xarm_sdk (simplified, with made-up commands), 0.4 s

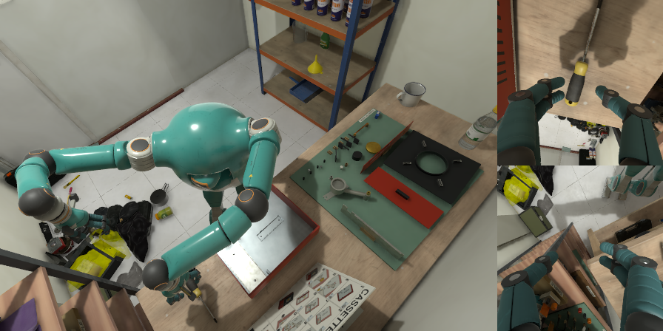R 356 -368 216, 0 -1 -100, -18 98 -1, 62, tips 0 -42 146, 12 37 147, -12 37 147. L 531 -91 75, -1 0 -100, 75 -66 -1, 46, tips 0 32 146, 12 -31 147, -12 -32 147. Base. Camera 682 220 972, -55 -7 -83, 8 99 -13
right.set_servo_cartesian([356.0, -367.7, 216.4, -179.3, -0.2, -169.5])
right.set_gripper_position(421)
right.move_thumb(0.0, -42.3, 145.9)
right.move_index(11.5, 37.2, 146.9)
right.move_middle(-11.5, 37.2, 146.9)
left.set_servo_cartesian([531.0, -91.0, 75.4, -179.4, 0.1, 48.4])
left.set_gripper_position(310)
left.move_thumb(0.0, 32.0, 145.7)
left.move_index(11.5, -30.6, 146.8)
left.move_middle(-11.5, -31.6, 146.6)
base.move(0.0, 0.0, 0.0)

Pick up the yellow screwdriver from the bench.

right.set_servo_cartesian([356.2, -367.7, 216.3, -179.3, -0.2, -169.5])
right.set_gripper_position(338)
right.move_thumb(0.0, -35.7, 145.4)
right.move_index(11.5, 34.3, 146.3)
right.move_middle(-11.5, 34.3, 146.3)
left.set_servo_cartesian([543.9, -80.1, 67.7, -179.8, 0.1, 36.7])
left.set_gripper_position(308)
left.move_thumb(0.0, 31.8, 145.6)
left.move_index(11.5, -30.6, 146.7)
left.move_middle(-11.5, -31.3, 146.5)
base.move(-0.2, 0.0, 0.0)
